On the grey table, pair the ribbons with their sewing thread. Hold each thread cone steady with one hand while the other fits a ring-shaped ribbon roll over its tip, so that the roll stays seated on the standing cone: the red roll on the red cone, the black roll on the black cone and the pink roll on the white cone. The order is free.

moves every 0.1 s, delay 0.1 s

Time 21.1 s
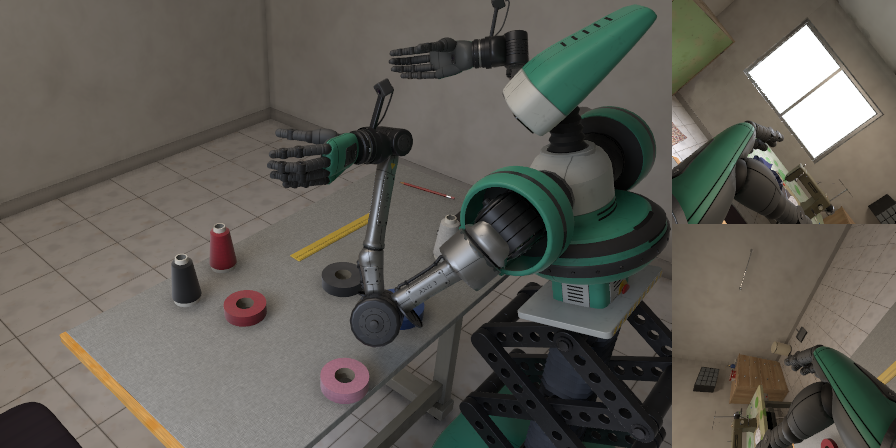C532 R539597571408492463463540584096t515488623i521606624m504606625r487607622l472604602e625639627 L477608481400492501501507600096t515512623i521394624m504394625r487393622l472396602e521692471

hold
Rt500499499i500502499
Rt500492497i500509496m500505498r500503499
Rt499485492i500515491m500514492r500509495l499505497
Rt501480487i500522485m500516489r500515490l499511492
Rt501484488m500515488r500517488l498518484
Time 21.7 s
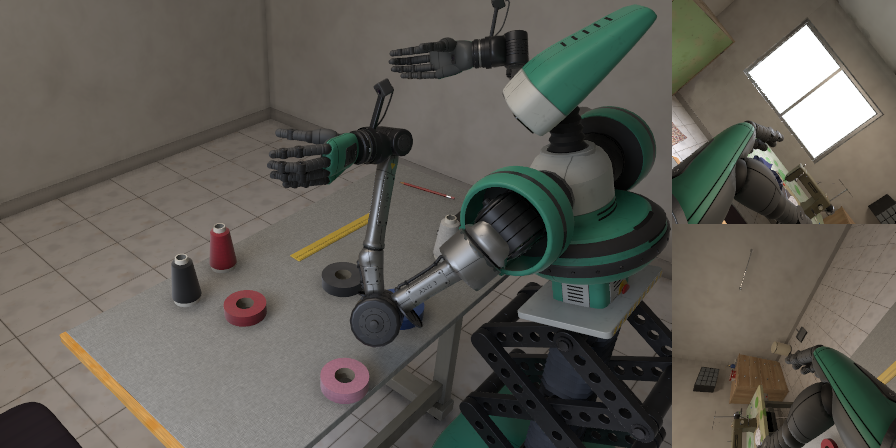C532 R539597571408492463463540584096t515481620i521613621m504612623r487610620l472605602e625639627 L477608481400492501501507600096t515512623i521394624m504394625r487393622l472396602e521692471

Rt500490491i500510491r500511491l499513487
Rt499494494i500504495m500508493r500508494
Rm500505496r500506495l499505494
Ri500501499l500502497
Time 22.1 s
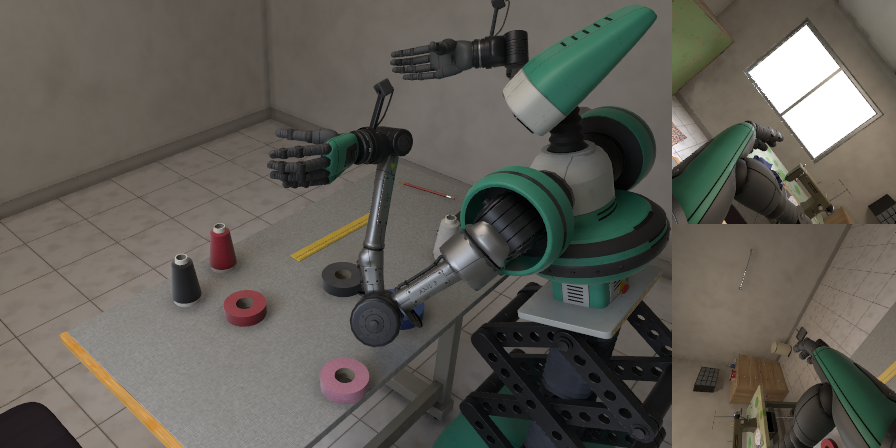C532 R539597571408492463463540584096t515464608i521629608m504627610r487626608l470622587e625639627 L477608481400492501501507600096t515512623i521394624m504394625r487393622l472396602e521692471

Rl500502498 Lt500501499i500498499
Rl500501499 Lt500508497i500491496m500495498r500498499
Rl500501500 Lt499515492i500484491m500490494r500492495l499495497
Lt501520487i500478485m500481487r500485490l499489492
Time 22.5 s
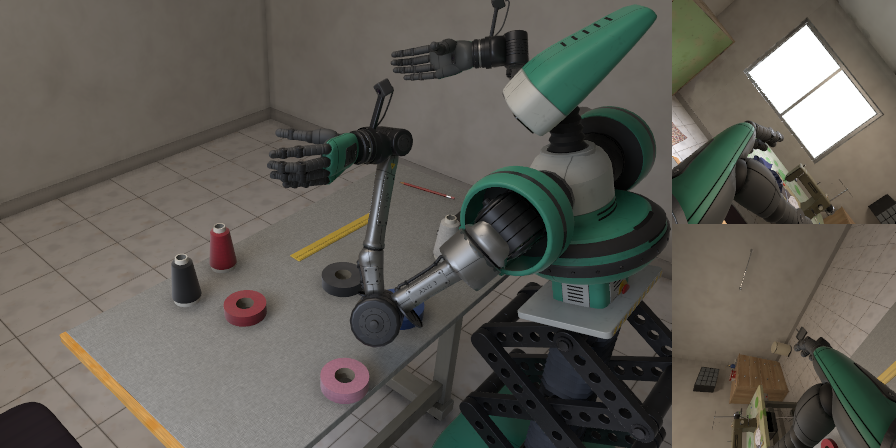C532 R539597571408492463463540584096t515464607i521630607m504630608r487631605l469625583e625639627 L477608481400492501501507600096t515514622i521394624m504393625r487393621l472396602e521692471

Lt501517486m500481486r500483488l498482484
Lt500510491i500490490m500487490l499487487
Li500495494m500494494r500492494
Lt499501498r500494495l499495495
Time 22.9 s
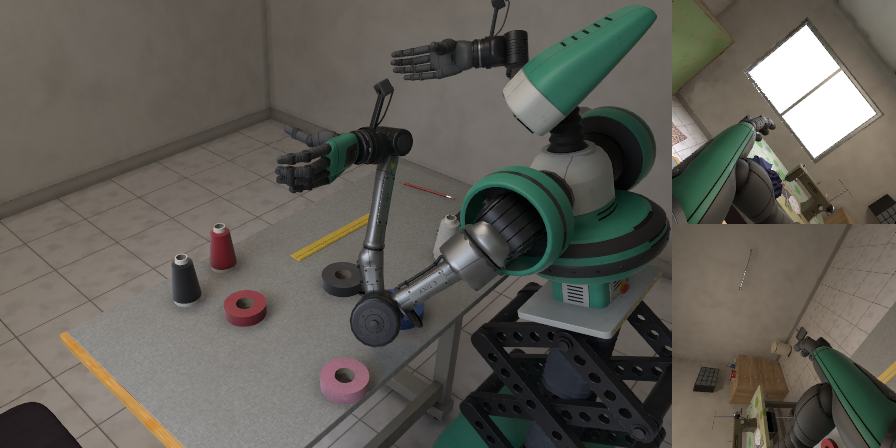C532 R539597571408492463463540584096t515464607i521630607m504630608r487631605l469625584e625639627 L477608481400492501501507600096t516535608i521373610m504372610r487375609l470379589e521692471

Lm500499499l499498497
Ll500499499
R500501500e503499500 L500501500e505500497
Re507497500 Le511499494
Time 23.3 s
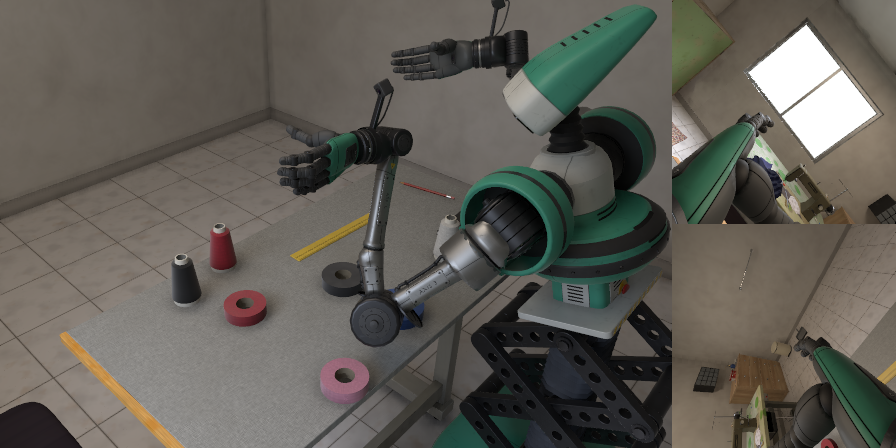C532 R539597571408492463463540584096t515464607i521630607m504630608r487631605l469625584e625639627 L477608481400492501501507600096t515536606i521370607m504370608r487369605l469376584e521692471

R500500500e510495499 Le516497492
Re512494499 Ll500499499e519496490
Re514493499 Le522494488
R500502501e516491498 Le524492487
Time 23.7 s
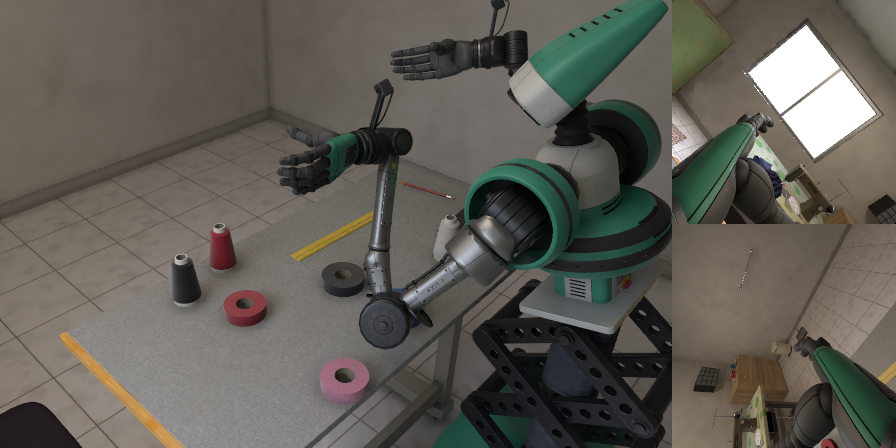C532 R539597571408492462462540584096t515464607i521630607m504630608r487631605l469625584e628637627 L477608481400492501501507600096t515536606i521370607m504370608r487369605l470376584e526691468

Re517490498 Le525491486
R500501500e516489497 Le525490487
Re515489497 L500500500e525488487
Re514489496 Le523487488
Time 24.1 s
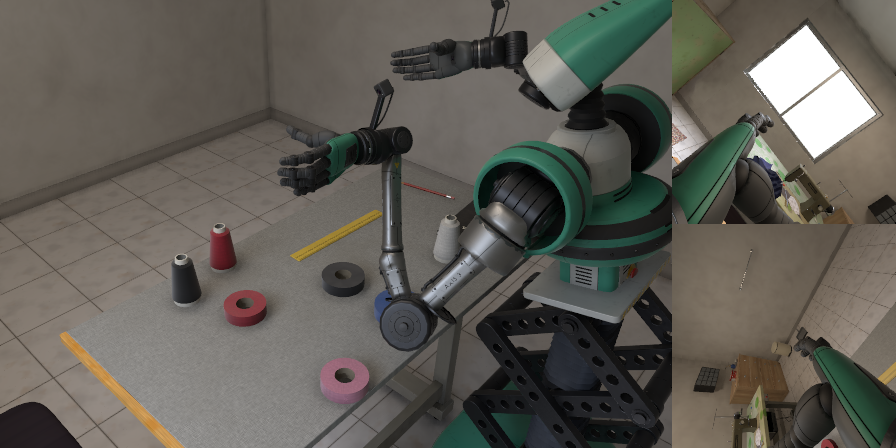C532 R539597571408492462462540583096t515464607i521630607m504630608r487631605l469625584e635633626 L477608481400492501501507600096t515536606i521370607m504370608r487369605l469375584e536687463

Re513490497 L500500500e520488489
R500500500e510491497 L500500500e516490491
Re508492498 Le512491493
R500499500 L500499500
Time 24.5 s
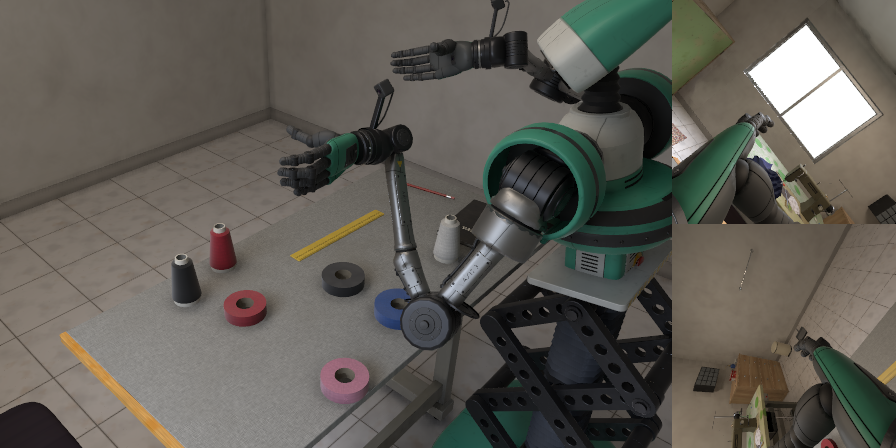C532 R539597571408492462462540583096t515464607i521630607m504630608r487631605l469625584e640629625 L477608481400492501501507600096t515536606i521370607m504370608r487369605l469375584e544682458

Re503497499 Le504496498
hold
hold
hold
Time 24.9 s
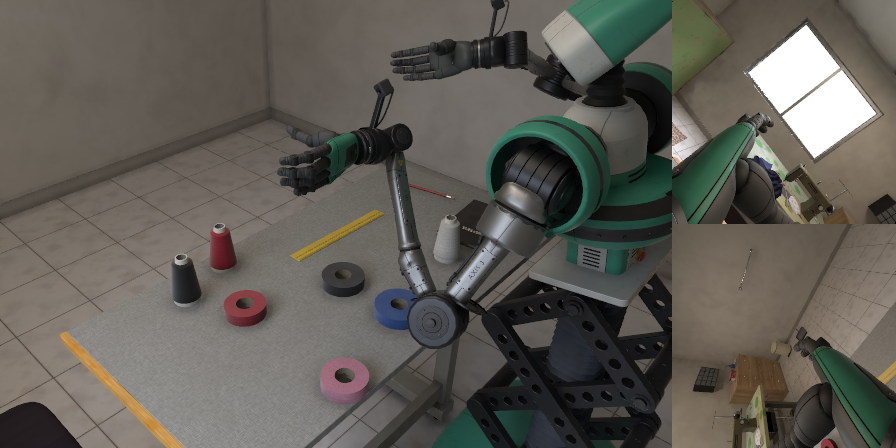C532 R539597571408492462462540583096t515464607i521630607m504630608r487631605l469625584e641627624 L477608481400492501501507600096t515536606i521370607m504370608r487369605l469375584e547680457

hold
hold
R498504498503497500500t500503503i500497503m500497503r500497503l501498502 L495507501499502499500t500497503i500503503m500503503r500503503l501502502
R495510497506494500500t500509507i500492507m500492507r500491507l502494507 L489516504498505497500t500492507i500509507m500508507r500508507l502506507
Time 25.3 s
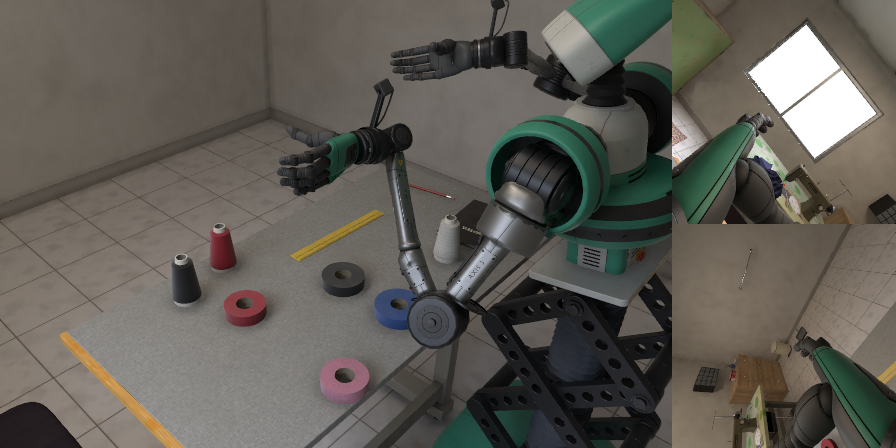C532 R539597571408492462462540583096t515464607i521630607m504630608r487631605l469625584e641627624 L477608481400493501501507600096t515536606i521370607m504370608r487369605l469375584e547680457

R492518496508491500500t500512510i500488510m500488510r500487510l502491509 L481526507497508496500t500489510i500512510m500512510r500512510l502509510
R490523494510489501500t500510508i500488509m500488509r500488509l502492508 L476532509497509495500t500490508i500512509m500512509r500513509e516505486
R488527493512486501500t500507505i500494504m500495504r500495504l501493506 L476540508496511493500t500492505i500511508m500512508r500513508l501510509e522504480
R487529492514485500500t500502502m500499500r500496502l500497503 L478546506495513492500t500495503i500512508m500513508r500512507l500511509e527503475
